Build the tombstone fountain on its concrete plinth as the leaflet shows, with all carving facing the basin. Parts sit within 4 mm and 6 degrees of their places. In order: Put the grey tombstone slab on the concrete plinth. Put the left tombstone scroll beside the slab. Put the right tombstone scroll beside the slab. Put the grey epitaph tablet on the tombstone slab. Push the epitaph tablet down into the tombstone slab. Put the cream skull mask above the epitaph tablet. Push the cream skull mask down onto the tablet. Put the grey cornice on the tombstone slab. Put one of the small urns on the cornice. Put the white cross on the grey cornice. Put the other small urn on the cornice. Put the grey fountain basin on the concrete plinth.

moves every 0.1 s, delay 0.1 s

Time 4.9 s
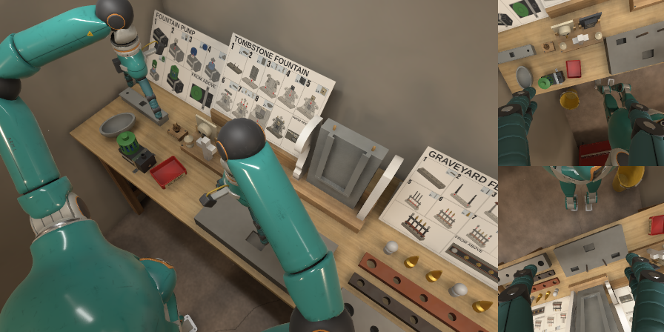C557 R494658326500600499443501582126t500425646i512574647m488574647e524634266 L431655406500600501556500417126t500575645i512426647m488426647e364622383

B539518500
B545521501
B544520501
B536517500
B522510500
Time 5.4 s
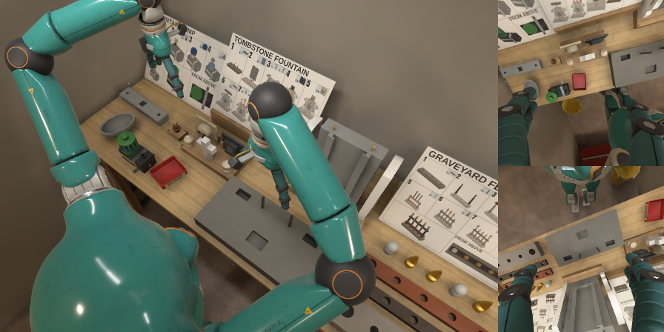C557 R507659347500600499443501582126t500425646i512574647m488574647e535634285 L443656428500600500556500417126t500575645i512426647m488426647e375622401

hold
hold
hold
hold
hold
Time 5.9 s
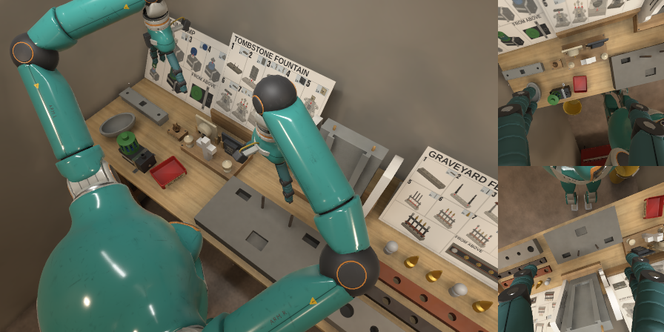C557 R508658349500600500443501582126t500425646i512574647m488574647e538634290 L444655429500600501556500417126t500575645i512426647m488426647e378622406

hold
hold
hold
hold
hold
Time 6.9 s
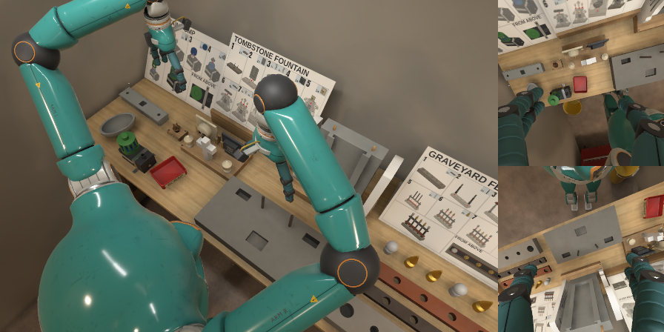C557 R508658349500600499443501582126t500425646i512574647m488574647e538634290 L445655430500600501556500417108t500563646i512438647m488438647e378622406

Lt500494500i500511500m500511500
Lt500494500i500511500m500511500
Lt500494500i500504500m500504500
L499499502500500499500t500493500i500504500m500504500
L499500505499500497500t500497500i500500499m500500499
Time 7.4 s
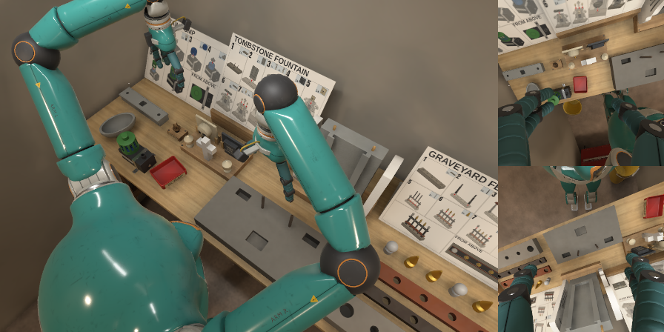C557 R508658349500600499443501582126t500425646i512574647m488574647e538634290 L445655430500600501556500417085t500554646i512452647m488452647e378622406

L498501508498501494500t500496500i500507500m500507500e493508505
L498501512497502492500t500499500i500501500m500501500e490511506
L498502515496502489500i500502500m500502500e489515509
L499504518495502487500t500488499i500508499m500508499e488519512
L500506520495503486500t500497500i500499500m500499500e489524514
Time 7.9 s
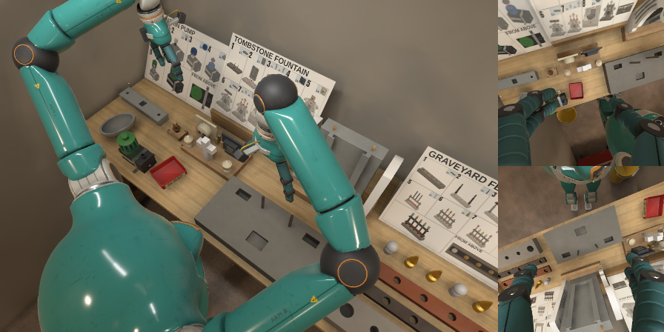C557 R508658349500600499443501582126t500425646i512574647m488574647e538634290 L444656436515599495553487416077t500550646i512455647m488455647e374627409

L502507522495504485500e490527516
L507511523495505483500t500504500e493531519
L512512523495507482500e497533520
L518517523494508482500e503536522
L525518522495508481500e509537523
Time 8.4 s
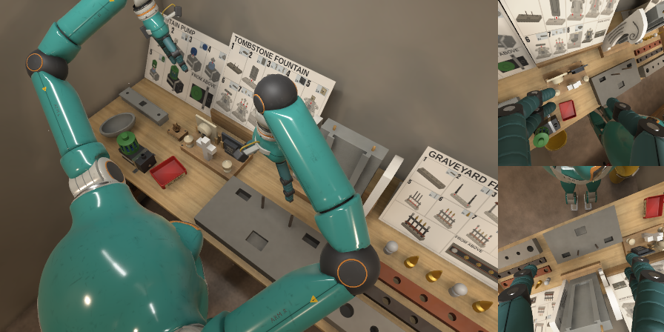C557 R508659349500600499443501582126t500425646i512574647m488574647e538634290 L449661447543588481537464414076t500547646i512455647m488455647e370642419

L534518519496509481500e516536523
L543517514496511481500e525533523
L551519509497512483500e533533523
L558515502499513483500e539527520
L565513494500514484500e544522516
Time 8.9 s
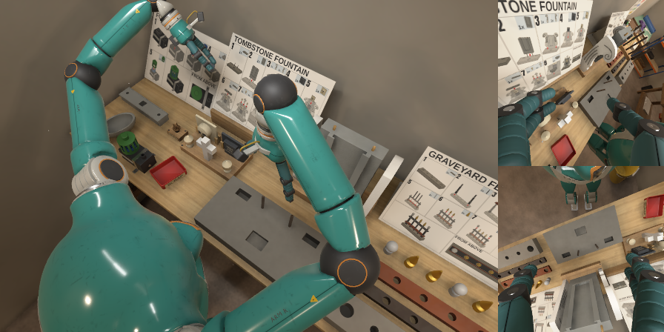C557 R508658349500600499443501582126t500425646i512574647m488574647e538634290 L471669454564568463504449414076t500547646i512454647m488454647e381662431

L571510487501514486500e550516512
L575506480503513487500e554510508
L577506473505513488500e556506504
L578505467506512490500e557500499
L576504462507511492500e557495494
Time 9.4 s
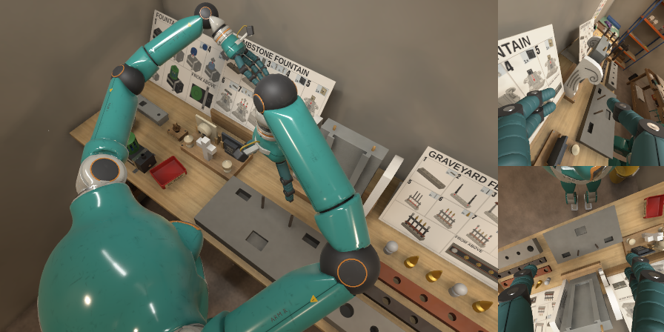C557 R508659349500600499443501582126t500425646i512574647m488574647e538634290 L510674443566554448470456416076t500547646i512454647m488454647e410669436

L572501458509510493500e554490489
L566499456510509493500e550486486
L559498456511508494500e545484483
L551496458512507495500e540483481
L544495461512507495500e535483480
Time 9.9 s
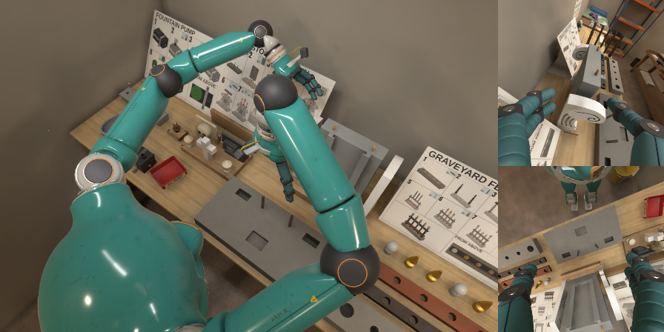C557 R508658349500600499443501582126t500425646i512574647m488574647e538634290 L546673419563555445449475417076t500547646i512454647m488454647e439663429

L537495464512506495500e530484481
L530495469511505496500e524485482
L524493474509504496500e519486484
L518496480508503497500e514490487
L513497486506502498500e510492491
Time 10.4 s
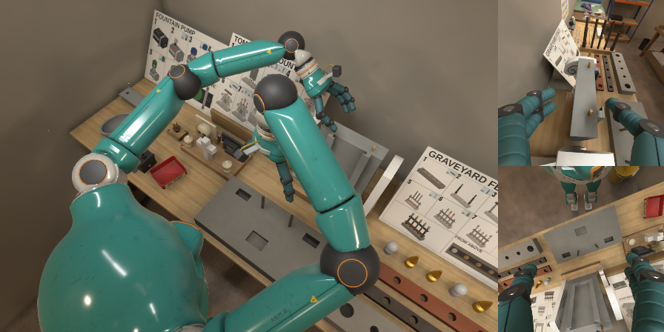C557 R508658349500600499443501582126t500425646i512574647m488574647e538634290 L562671402562560450440495420076t500547646i512454647m488454647e454655419

L507497492503501498500e505496496
L503500497501501499500e502499498
hold
hold
hold
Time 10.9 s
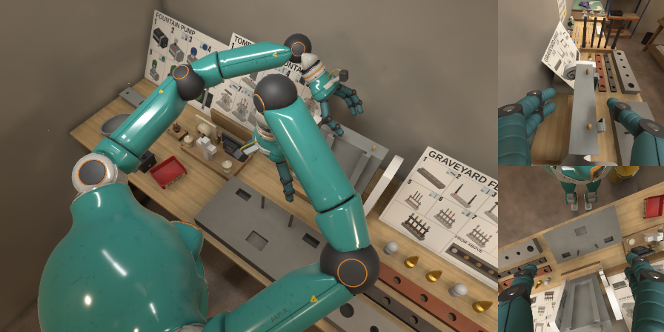C557 R508658349500600499443501582126t500425646i512574647m488574647e538634290 L565670399562561451438500421076t500547646i512454647m488454647e457653416

L502507497t500497500i500502500m500502500
L504514493t500495500i500505500m500505500
L506521490
L507523489499499500500t500496500i500505500m500505500
L508524490t500496500i500505500m500505500
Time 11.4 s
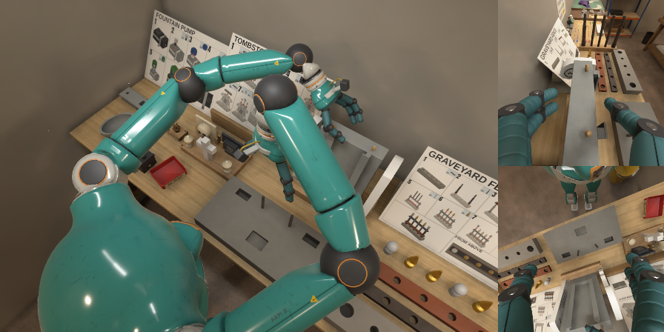C557 R508658349500600499443501582126t500425646i512574647m488574647e538634290 L567677396562561451438500421068t500543646i512458647m488458647e458655416

L508523492t500496500i500505500m500505500
L507519494t500495500i500505500m500505500
L505513496t500495500i500505500m500505500
L503507498t500495500i500505500m500505500
Lt500495500i500505500m500505500
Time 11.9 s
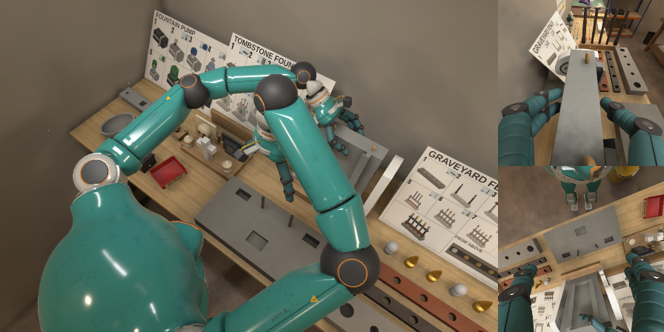C557 R508658349500600499443501582126t500425646i512574647m488574647e538634290 L571686392563561451439499421054t500536646i512465647m488465647e460661416

Lt500495500i500505500m500505500
Lt500495500i500505500m500505500
Lt500494500i500505500m500505500
Lt500494500i500505500m500505500
Lt500497499i500502499m500502499
Lt500495498i500504499m500504499
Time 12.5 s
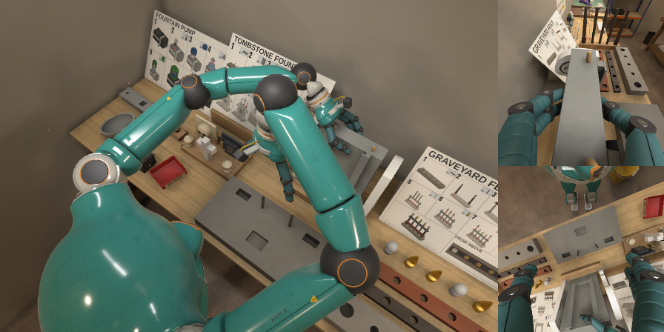C557 R508658349500600499443501582126t500425646i512574647m488574647e538634290 L571687392563561451439499421042t500530646i512471647m488471647e460661415

L500498500t500491497i500507498m500507498
L500493500
L500486500t500491498i500508498m500508498
L500477500
L498471498
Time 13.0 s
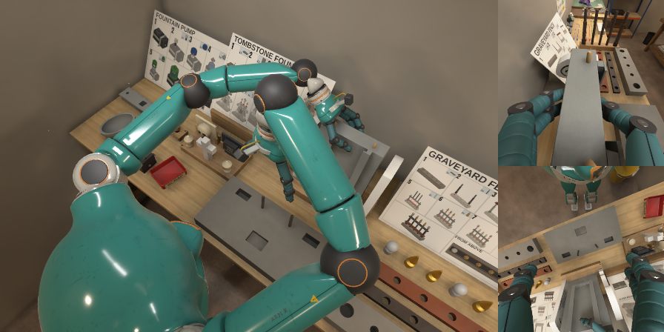C557 R508658349500600499443501582126t500425646i512574647m488574647e538634290 L571683392563561451439499421040t500529645i512472646m488472646e461660415

L492468489
L484469479
L476471471
L471472469e473475510
L467474469e472475509
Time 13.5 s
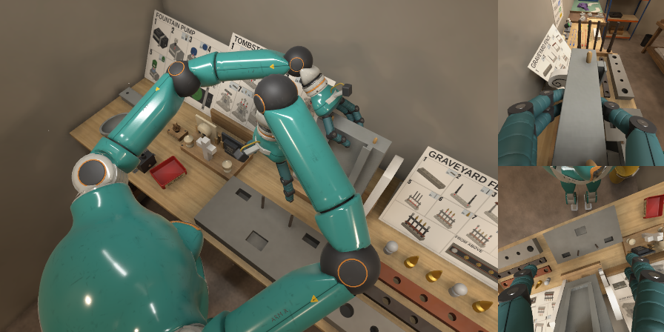C557 R508658349500600499443501582126t500425646i512574647m488574647e538634290 L563667383563561451439500421040t500529645i512472646m488472646e455650417

L465475471e471478508
L462477473e470480507
L459479476
L456482480
L454486484499501500500
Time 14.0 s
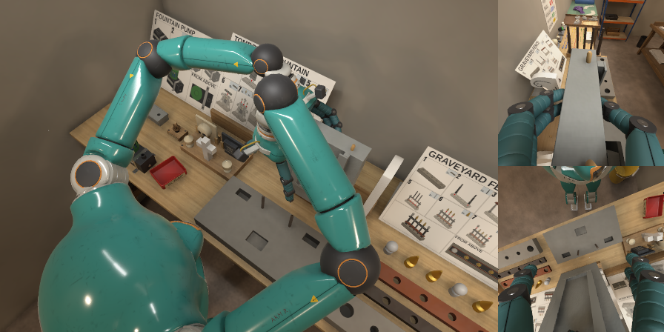C557 R508658349500600499443501582126t500425646i512574647m488574647e538634290 L542655368563561452439500421040t500529645i512472646m488472646e439638421

L454490489
L457498494
L468508499e470502507
L480517502e479505506
L488520501e488505504
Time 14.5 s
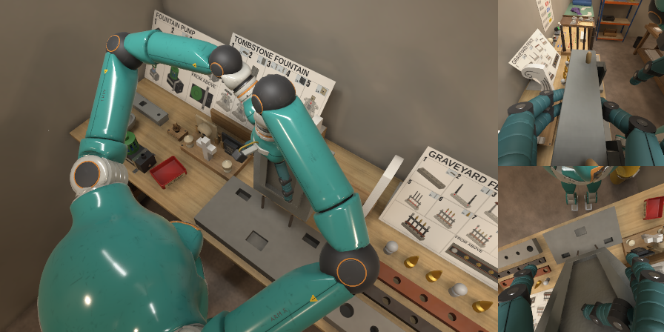C557 R507659349501600499441501581126t500425646i512574647m488575646e538634290 L521654365563560452440500420040t500529646i512472646m488472646e421636426

L494517499
L497510498
L497507498
Rm500499501
Rm500498501
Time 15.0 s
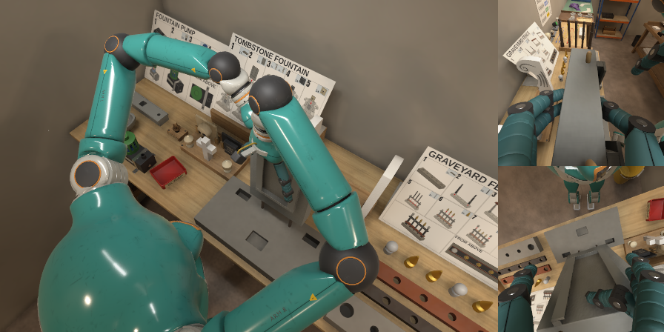C557 R507659349502600498440503580126t500425646i512574647m488575646e538634291 L520659366562562451439498421040t500529646i512472646m488472646e418637427

hold
L497504499
L496506500
L496507500502501498500
L496507500
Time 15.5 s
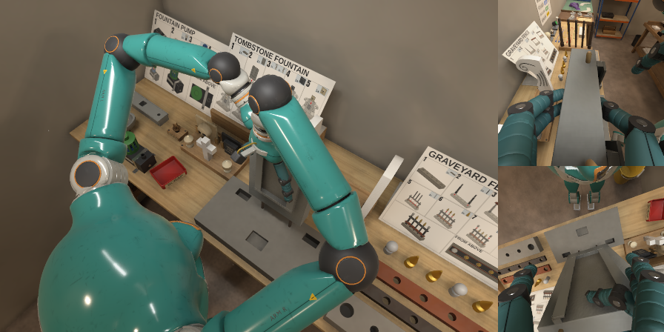C557 R507659349502600498440503580126t500425646i512574647m488575646e538634291 L520659366561562451439497421040t500529646i512472646m488472646e418638427

Rm500497501 L496507500
L497509500501501497500
L497509499
L497509499
L497509499
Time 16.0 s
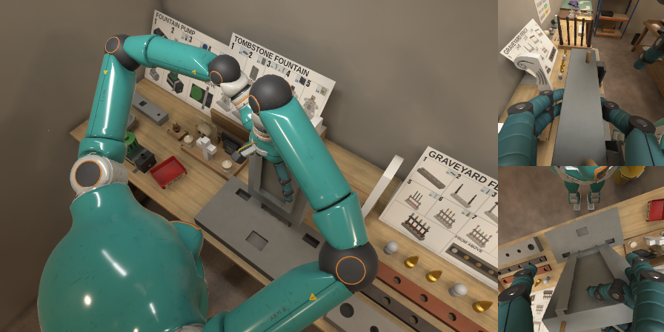C557 R507659349502600498440503580126t500425646i512574647m488574647e538634291 L519662366561562450438497421040t500529646i512472646m488472646e418639428

L497509499
L498508499
L498509499
L498511499
R500500500500500500500 L500500500500500500500
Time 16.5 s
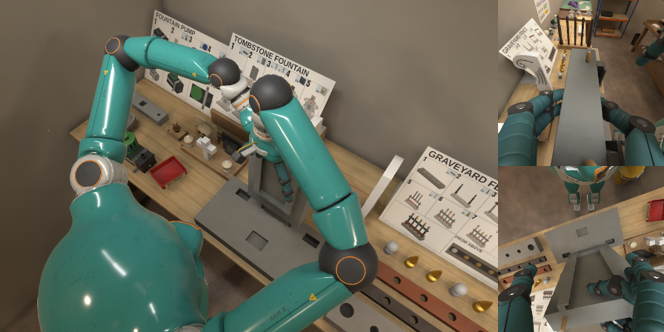C557 R507659349502600498440503580126t500425646i512574647m488574647e538634291 L519664366561562450438498421040t500529646i512472646m488472646e418639428

L499499499501500499500
hold
hold
hold
Rm500499500
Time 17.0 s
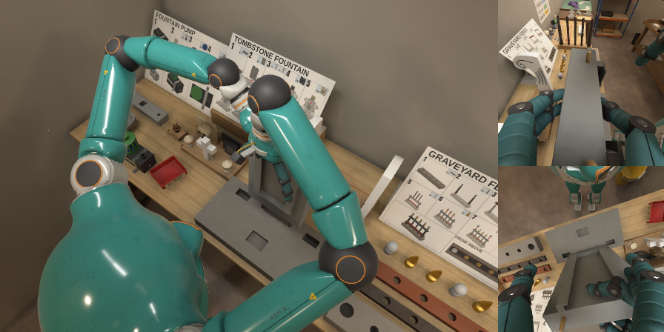C557 R507659349502600497438503579126t500425646i512574647m488573647e538634291 L519663366561562450438498421040t500529646i512472646m488472646e418640428

hold
L499498499501501498500
Rm500501500 L498495499
L498495499
hold
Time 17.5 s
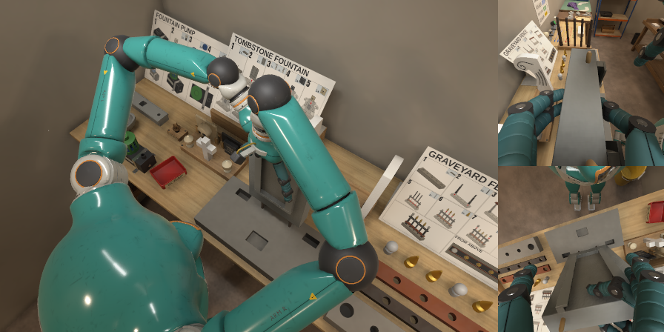C557 R507659349502600498438503579126t500425646i512574647m488574646e538634291 L519662366561561450437499422040t500529646i512472646m488472646e417640428

hold
hold
Rm500497501 L500499500
L501499500500498500500
L502500500499498500500
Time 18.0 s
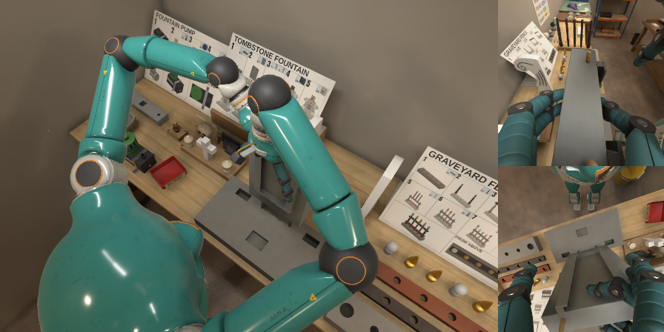C557 R507659349502600498438503579126t500425646i512574647m488575646e538634291 L519662366561561450437499422040t500529646i512472646m488472646e417640428

L501501500
L501503500
L500505500
L500506500
L500506500
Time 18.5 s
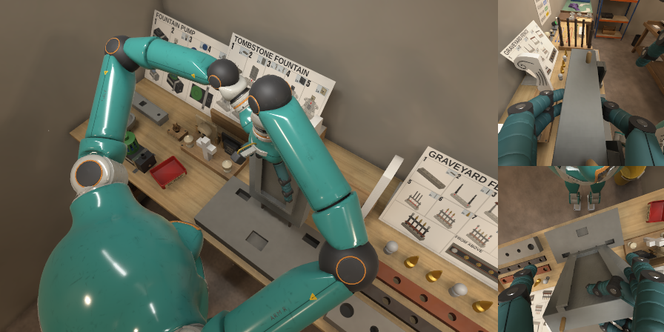C557 R507659349502600497439503579126t500425646i512574647m488573647e538634291 L519664366562561450439498421040t500529646i512472646m488472646e417640428

L500506500
L500505500
Rm500501500 L500505500
L500506500
L501505500
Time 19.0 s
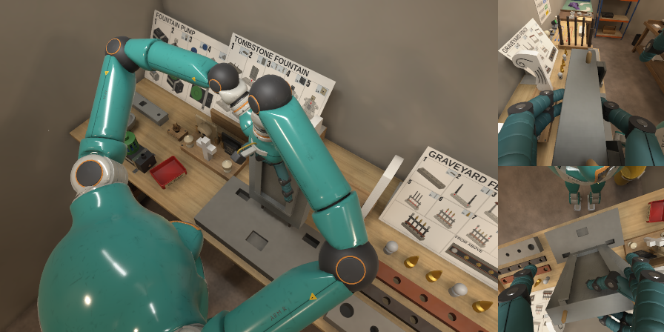C557 R507659349502600497439503579126t500425646i512574647m488573647e538634291 L519666366562561450439498421040t500529646i512472646m488472646e417641429

L501503500
hold
hold
hold
L500506501
L500513501
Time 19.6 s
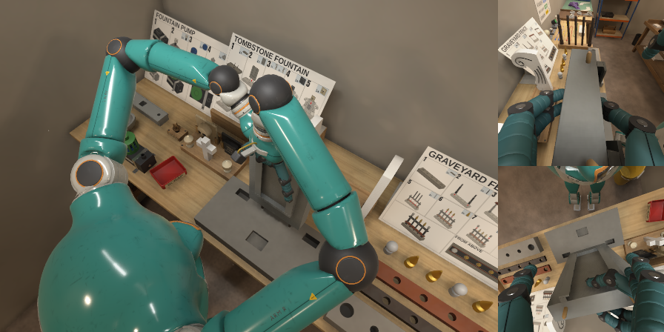C557 R507659349502600497439503579126t500425646i512574647m488574647e538634291 L519668366562561451439498421040t500529646i512472646m488472646e417641429

Rm500500499 L500519500
L500522500e498504502
L500524500
Rm500501500 L500522500
L500519500
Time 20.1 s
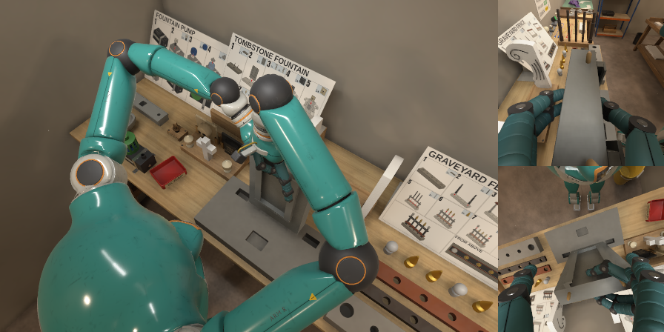C557 R507659349502600498440503580126t500425646i512574647m488573646e538634291 L520677366562561451439499421040t500529646i512472646m488472646e417644430

L500511501
L499505500
L499502500
hold
hold
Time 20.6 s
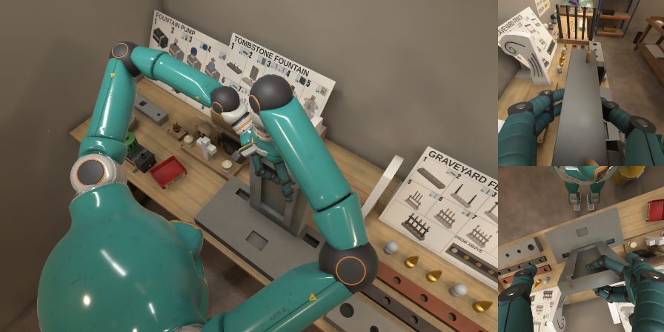C557 R507659349502600498440503580126t500425646i512574647m488574646e538634291 L520683366562561451439499421040t500529646i512472646m488472646e418646431

R506500492t500504500i500496500m500495500 L500500500t500493498i500505499m500505499
R513500484500501500500t500512500i500488500m500487500e508495477 L500499500t500498500i500502500m500502500
R523499476501504499500t500512500m500488500e508486462 Lt500501500i500499500m500499500
R528498472501508499500t500510500i500490500m500489500e505480453 Lt500502500i500498500m500498500
R528498478502514499500t500507500i500489500m500489500e501481456 Lt500503500i500496500m500496500
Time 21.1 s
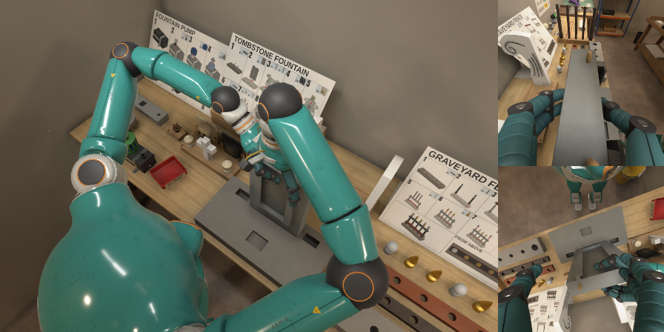C557 R513659343502600498442503581111t500435646i512563647m488563647e540632282 L520683366562561451439499421042t500531646i512471647m488471647e418646431

R525500487503517499500t500505500i500489500m500488500e498485467 L500499501t500504500i500496500m500496500e501498499
R523499494503519498500t500505500i500489500m500489500e498491477 L498494503t500511500i500489500m500489500e496495499
R523502497503519499500t500506500i500489500m500489500e502500486 L495490505t500518500i500481500m500481500e493498500
R522498500504519498500t500508500i500489500m500488500e500498490 L491478507t500524500i500475500m500475500
R522499501504519498500t500508500i500489500m500489500 L486476511t500527500i500473500m500473500
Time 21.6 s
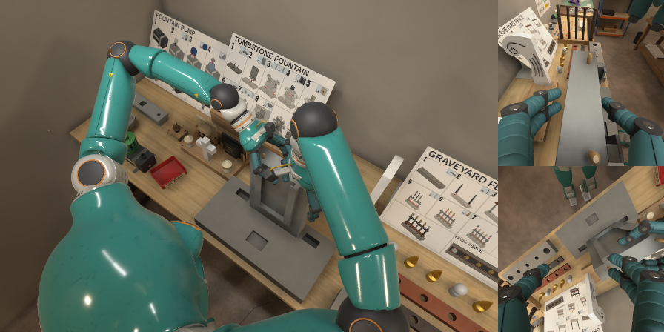C557 R526659336504600502469499595086t500445646i512548647m488547647e540626266 L519681367562561451439499421065t500542646i512460647m488460647e416645430

R521500503503519499500t500509500i500496500m500495500 L475485521t500524500i500474500m500479501
R521499505504519499500t500509500i500495500m500496500 L465495530t500514500i500483499m500488500
R521499507504519499500t500509500 L457497533t500507499m500491499
R520499507504519499500t500499500i500499500m500499500 L455493531499500499500t500505499
R520499508504519500500t500505499i500492499m500493499 L454489528498500496500t500502499
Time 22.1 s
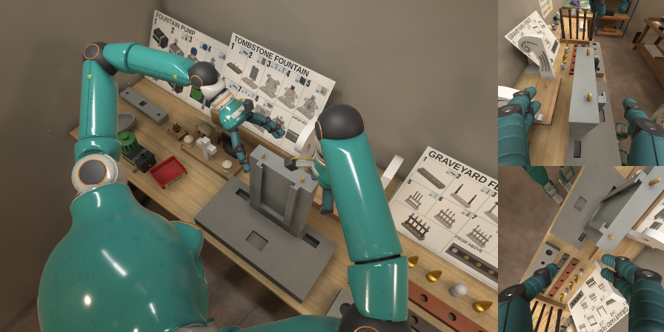C557 R538659338508599507504493600062t500458646i512538647m488537647e540626263 L504674380563561451439499421126t500573646i512426647m488430647e397647431

R520499508504519500500t500503500i500499500m500499500 L453487528496500494500
R519500509504518500500t500505500 L453485527495500493500
R519499510505518500500i500502500m500503500 L454483526495500493500
R520499510505519500500e498498504 L455482525496499494500e457504472
R519499510505519500500m500501500 L457481524497500495500
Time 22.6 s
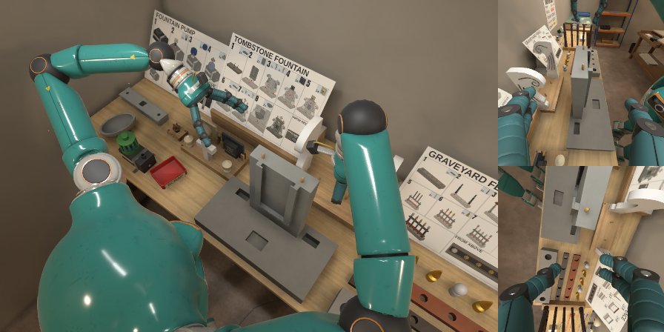C557 R549658343511599511538485591056t500462646i512535647m488535647e541626265 L479666395569550448439500420126t500575645i512426646m488426647e365648419

R519499511505519500500 L462482520
R519500511505519501500 L468486516
R519500511505518501500 L477491511
R519500511506518501500 L485496508
R518500512506518501500 L492499504
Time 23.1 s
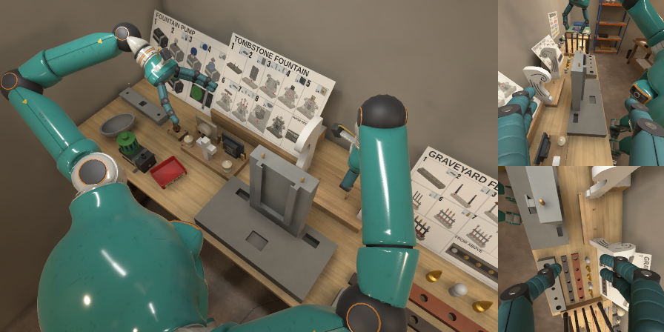C557 R559658348514598516567479571056t500463646i512536647m488536647e540626269 L460658405571546447440501420126t500575645i512426646m488426647e352651409

R518500512506518501500
R518501512506519502500
R518501513506519502500e498500511
R518501513506518502500e498502512
R517501513506518502500e499504512
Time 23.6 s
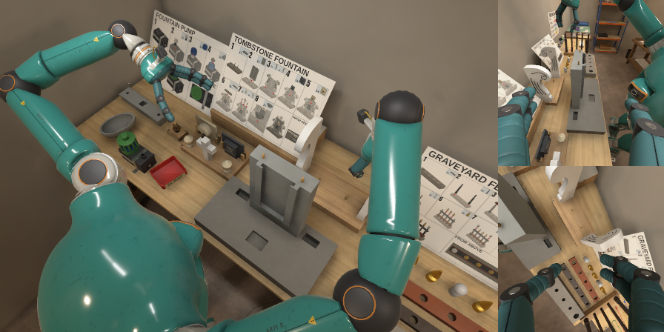C557 R569658355518596521588475541056t500463646i512536647m488536647e540628275 L459658406571546446440501420126t500575645i512426646m488426647e351651408

R517503512506518502500
R517502513506518502500
R517504513506518503500
R517505513507518503500
R517505513507518503500
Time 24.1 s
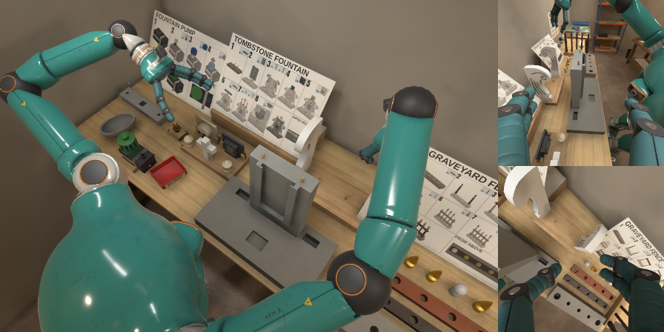C557 R579659362521595525597477507056t500463646i512536647m488536647e539630283 L458658406571546446439501420126t500575645i512426646m488426647e351651408

R516507513507518503500
R515509513507517503500
R515509513507517503500
R514511512507518503500
R514513512507518504500
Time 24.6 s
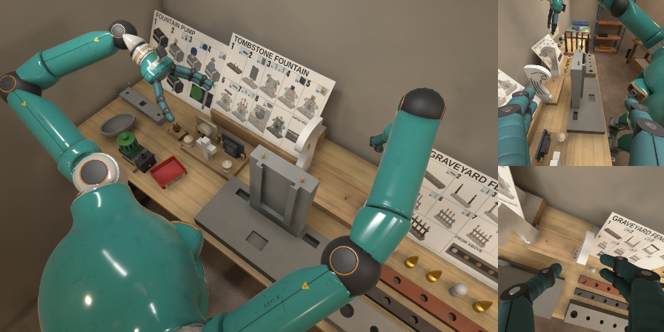C557 R587663369524593530595485472056t500463646i512536647m488536647e538634290 L458658406571546446439501420126t500575645i512426646m488426647e351651408

R513515511508517504500
R512519512508516504500
R512525511506515503500
R510531511505512503500
R507528508e504511501
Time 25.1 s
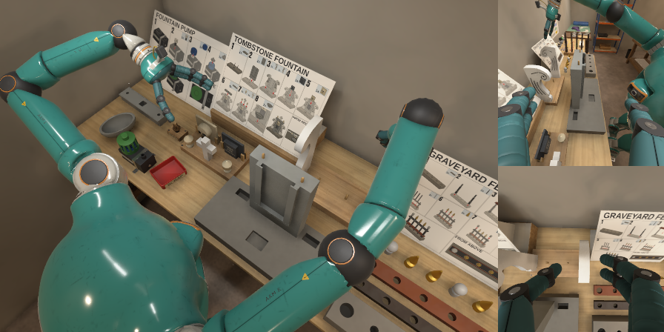C557 R594673375527590533582497443056t500463646i512536647m488536647e539641295 L458658405571546446439501420126t500575645i512426646m488426647e351651408

R504521505501502500500
R502510502
hold
R500499500
hold
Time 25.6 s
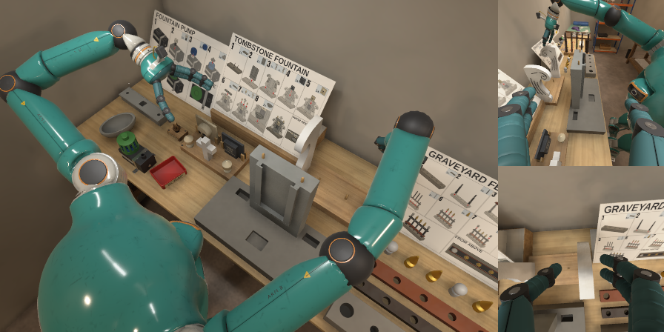C557 R597682378528590534578499438056t500463646i512536647m488536647e541645296 L459658406571546446439501420126t500575645i512426646m488426647e351651408

R500501500t500505500i500496500m500496500
R501507498501499500500i500495500m500495500
R503514496502499500500t500506499i500495500m500495500
R504520497502499500500t500506499i500495500m500495500
R504523500501499500500t500506500i500495500m500495500
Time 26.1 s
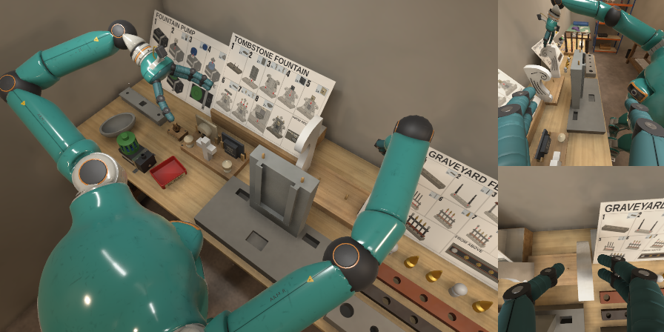C557 R597685377528589536579500439047t500467646i512532647m488532647e543646292 L458658406571546446439501420126t500575645i512426646m488426647e351651408

R503520503t500505500i500495500m500495500
R502514503t500505500i500495500m500495500
R501507502t500505500i500495500m500495500
R500503500t500505500i500495500m500495500
Rt500505500i500495500m500495500
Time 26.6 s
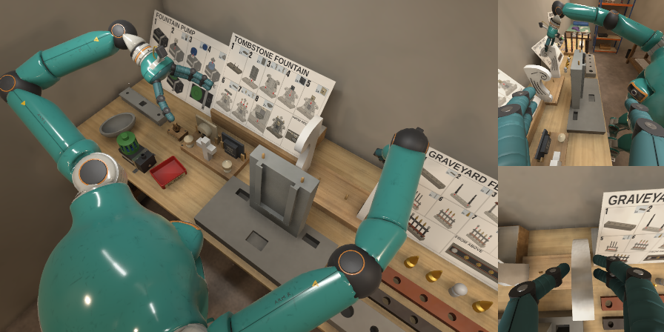C557 R598694378527589537580500439032t500475645i512525647m488525647e545650292 L458658406571546446439501420126t500575645i512426646m488426647e351651408

Rt500505500i500495500m500495500
Rt500505500i500495500m500495500
Rt500501500i500498500m500495500
Rt500502499i500498499m500498499
Rt500506497i500496498m500496498
Rt500510497i500494498m500495498
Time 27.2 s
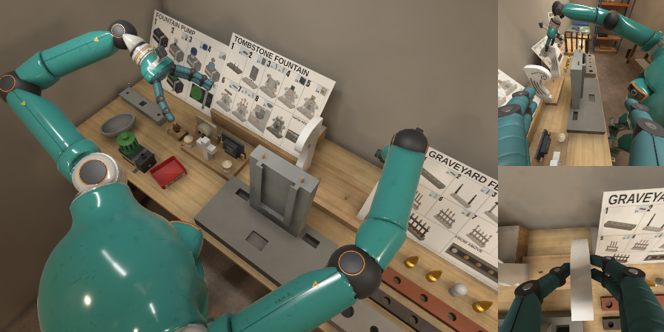C557 R598694377527589537580500439022t500480646i512519647m488519647e545650291 L458658406571546446439501420126t500575645i512426646m488426647e351651408

Rt500509497i500493498m500494498
R500499500
R500493500
R500485500
R499476500
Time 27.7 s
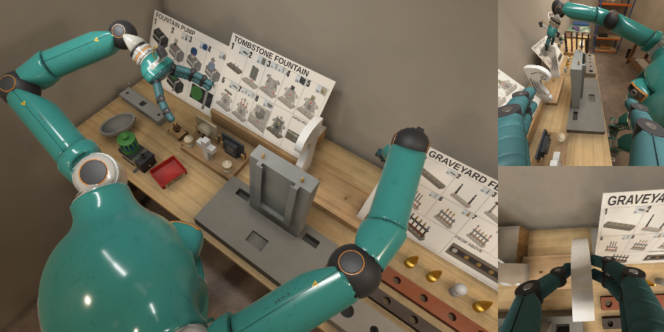C557 R598692377527589537580500439020t500482645i512519646m488519646e545650292 L459658406571546446439501420126t500575645i512426646m488426647e351651408

R497469499500499500500
R489463497500494500500
R480462494500490500500e497478487
R473468492500486500500e501480479
R468476493500482500500e503486476
